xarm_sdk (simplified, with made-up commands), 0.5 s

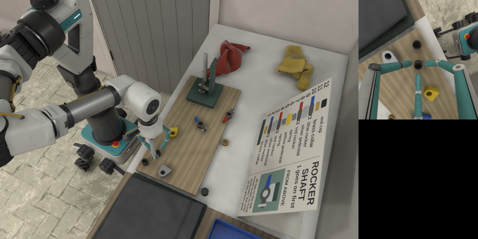R 487 -135 51, 0 0 -100, -60 80 0, 34, tips 0 -24 200, 20 12 199, -20 12 200. Camera 843 -463 937, -33 45 -83, 85 53 -5
arm.set_servo_cartesian([487.3, -134.9, 50.9, 179.9, 0.0, -143.0])
arm.set_gripper_position(167)
arm.move_thumb(0.0, -23.7, 199.7)
arm.move_index(20.2, 11.8, 199.5)
arm.move_middle(-20.4, 12.0, 199.6)

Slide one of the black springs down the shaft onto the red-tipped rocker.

arm.set_servo_cartesian([487.3, -134.6, 35.6, 180.1, -0.1, -143.0])
arm.move_thumb(0.0, -23.9, 199.7)
arm.move_index(20.5, 12.1, 199.5)
arm.move_middle(-20.6, 12.2, 199.7)
